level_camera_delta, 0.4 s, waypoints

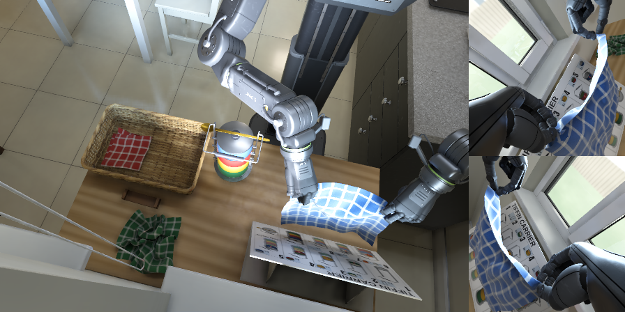R 182 691 234, 1 100 -3, 30 -4 -95, 0, tips 13 36 102, 20 48 104, 5 48 104, -8 36 47, -19 35 43. L 382 691 190, -2 100 -2, 67 3 74, 0, tips 13 -37 102, 20 -47 104, 5 -47 104, -9 -36 47, -18 -35 43. Base. Camera 1069, 4 91 42, 100 -4 0

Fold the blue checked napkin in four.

R499500500500500500500t500503499i500499500m500500500r500500500l501500500 L499500500500500500500t500497499i499502500m500502499r500500500l501501501 B500520500
